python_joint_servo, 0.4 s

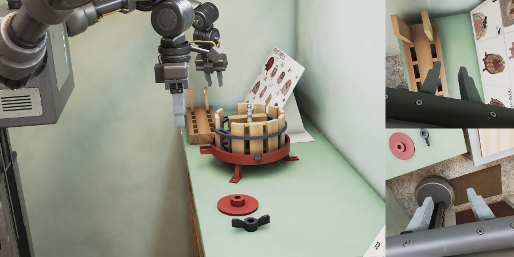R joints 139 49 -128 122 -76 27 -19, 430 -358 331, 0 0 -100, -8 -100 0, 60. L joints 105 40 -126 81 -73 -7 17, 608 484 172, 16 37 -92, 92 -39 0, 32. Torso joints 769. Base. Camera 385 -1407 676, 6 94 -34, 99 -9 -6
right.servo_j([2.429, 0.856, -2.226, 2.137, -1.321, 0.466, -0.328])
right.gripper.move(0.060)
left.servo_j([1.835, 0.690, -2.192, 1.406, -1.277, -0.125, 0.298])
left.gripper.move(0.032)
torso.move(0.769)
base.move(0.000, 0.000, 0.000)

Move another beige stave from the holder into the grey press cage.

right.servo_j([2.428, 0.857, -2.227, 2.138, -1.320, 0.464, -0.328])
left.servo_j([1.788, 0.730, -2.254, 1.184, -1.306, -0.093, 0.382])
